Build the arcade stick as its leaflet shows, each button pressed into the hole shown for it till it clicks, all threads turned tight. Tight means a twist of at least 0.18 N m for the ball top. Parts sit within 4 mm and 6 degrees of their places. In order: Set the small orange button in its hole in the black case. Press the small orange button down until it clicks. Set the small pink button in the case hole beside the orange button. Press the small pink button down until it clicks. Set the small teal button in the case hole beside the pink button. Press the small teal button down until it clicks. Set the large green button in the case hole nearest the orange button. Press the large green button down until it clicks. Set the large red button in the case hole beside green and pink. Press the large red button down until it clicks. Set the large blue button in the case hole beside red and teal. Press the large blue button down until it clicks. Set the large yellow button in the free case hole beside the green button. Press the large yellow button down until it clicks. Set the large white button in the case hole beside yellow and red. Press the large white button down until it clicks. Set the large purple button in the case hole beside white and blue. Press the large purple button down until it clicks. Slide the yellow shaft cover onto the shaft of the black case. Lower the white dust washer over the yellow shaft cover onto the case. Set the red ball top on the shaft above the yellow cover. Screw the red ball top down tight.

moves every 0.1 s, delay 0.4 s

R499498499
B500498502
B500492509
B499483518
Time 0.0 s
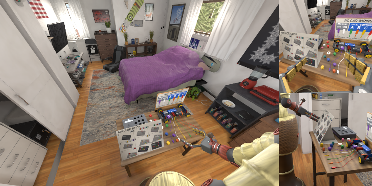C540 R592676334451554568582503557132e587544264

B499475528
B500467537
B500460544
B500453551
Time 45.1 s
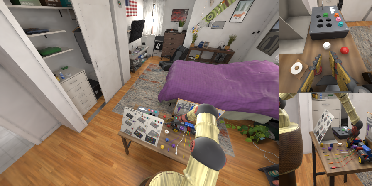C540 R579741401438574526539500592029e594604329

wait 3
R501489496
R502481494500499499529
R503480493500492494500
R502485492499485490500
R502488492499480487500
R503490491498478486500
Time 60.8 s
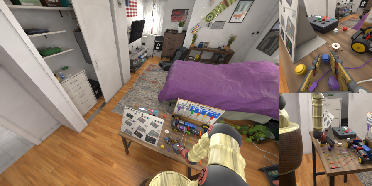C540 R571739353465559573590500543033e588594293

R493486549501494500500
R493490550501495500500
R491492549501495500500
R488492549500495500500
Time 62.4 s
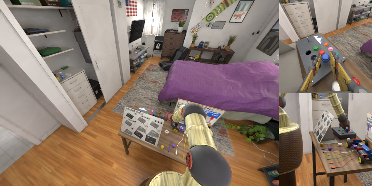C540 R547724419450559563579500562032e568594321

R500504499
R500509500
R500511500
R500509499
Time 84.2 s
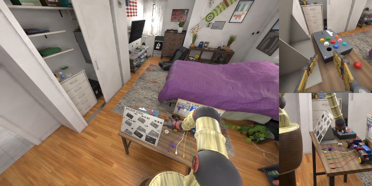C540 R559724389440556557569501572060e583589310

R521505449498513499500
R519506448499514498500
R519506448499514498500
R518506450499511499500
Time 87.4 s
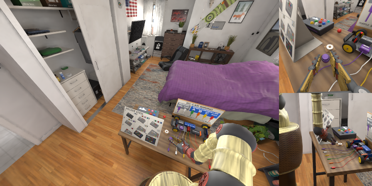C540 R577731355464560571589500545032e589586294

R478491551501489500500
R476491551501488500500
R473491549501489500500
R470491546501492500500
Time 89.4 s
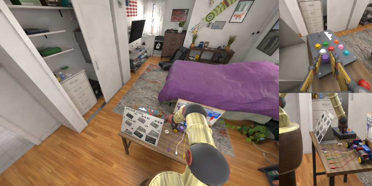C540 R543728410439560552565500576032e571596323

hold
hold
hold
R500498499
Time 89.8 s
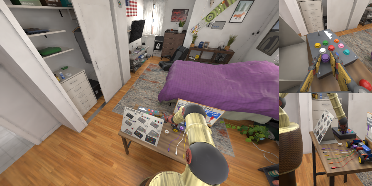C540 R543729410439560552565500576035e571597324

R500492499
R498485497500499500500
R491486491500495500500
R485492486500491500500
R487500488500492500500
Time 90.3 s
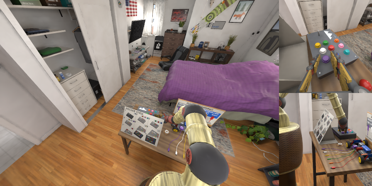C540 R543729410439560552565500576041e571596323

R493503493500496500500
R497507495500498500500
R499509496
R499514495
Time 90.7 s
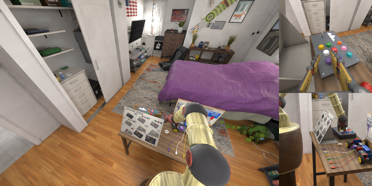C540 R539725406435560547559500581041e570593323

R499517495
R498517495
hold
hold
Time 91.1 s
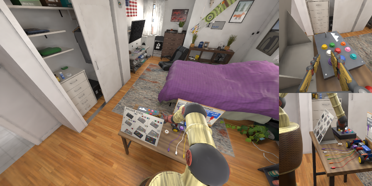C540 R538726406434559547557498582041e570595324

hold
R497507495
R496497498
R495481506
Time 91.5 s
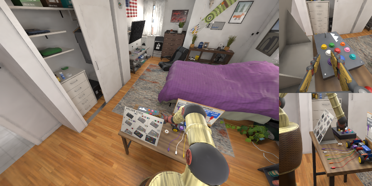C540 R539727408434558548557496582040e571596326

R494466517497500500500
R494462530498498497500
R491473537497496494500
R480485540496495493500
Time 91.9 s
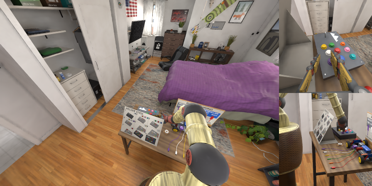C540 R538726406435560546557498582040e569593323

R469495536496495493500
R458499524495493489500
R451498513494491485500
R447496504494490485500
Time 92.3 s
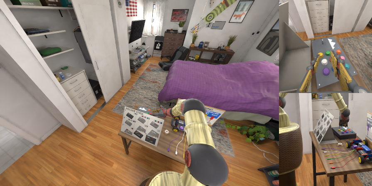C540 R535714420436565542554498584041e564588327

R447498499494491486500
R449501498495491486500
R449503498495491486500
R450508497494491487500
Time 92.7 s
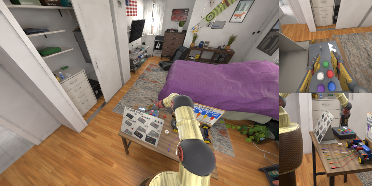C541 R517714428445578528543498590041e550586332

R452512497494492488500
R458518497497495492500
R466521497
R478519497500500501500
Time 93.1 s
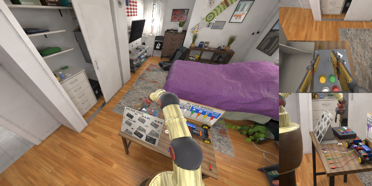C540 R496715428459590515530498595041e533588336

R489513498
R496506499
hold
hold
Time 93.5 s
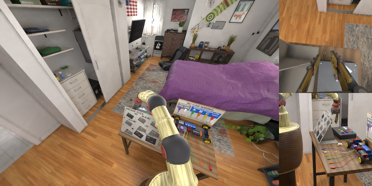C541 R480724427468594508524500597041e524597339

hold
hold
hold
R502498499
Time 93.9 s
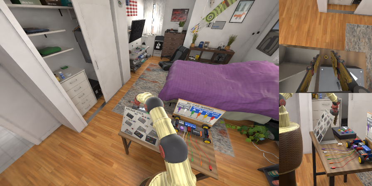C541 R477727427467594508524500597041e522599339

hold
R502497498
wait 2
R501508499500500500486
R502518499
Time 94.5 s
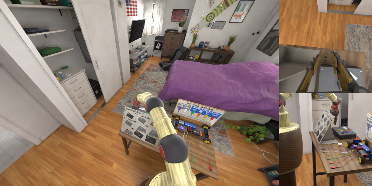C541 R477727427467594508524500597041e523599339

R503526499
R503525500
R502521499
R501515498501500500475
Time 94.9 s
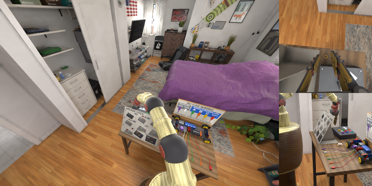C540 R477729427467594508524500597041e522601340

R500506499
R501501498
R501499499
hold
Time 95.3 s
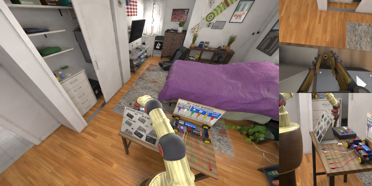C541 R478740427467594508524501597023e522608342

R501499499500500500497
R501499499500500500497
R501498499500500500497
R502491500500500500497
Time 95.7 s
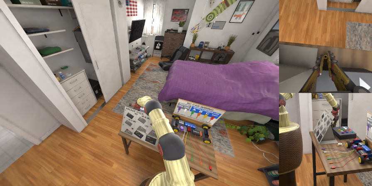C541 R478741427467594508524500597013e522609342

R505482501500501500497
R509469504501502500497
R514462506500504500497
R521460510500510500497
R529463512500516500497
R534467508500520500497
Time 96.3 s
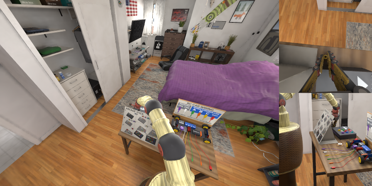C541 R479737427467594509525500597013e524604341

R536469502500522500497
R535476496499520500497
R531483495499516500497
R524492496500509500497
